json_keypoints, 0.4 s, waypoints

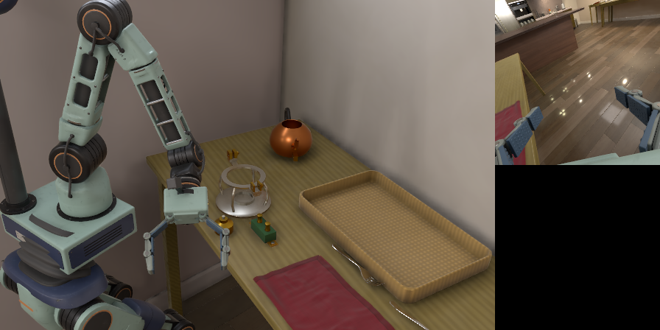R -27 -409 164, -65 -60 -47, -67 74 -1, 138. Base. Camera -641 -1032 935, 68 52 -51, 61 -79 1
{"arm": {"points": [51.0, -337.2, 220.5, 26.5, -467.5, 165.1, -79.9, -350.7, 162.8]}, "base": [0.0, 0.0, 0.000]}

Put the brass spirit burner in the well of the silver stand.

{"arm": {"points": [51.0, -337.2, 196.6, 26.5, -467.5, 141.2, -79.9, -350.7, 138.8]}, "base": [0.2, 0.0, 0.000]}
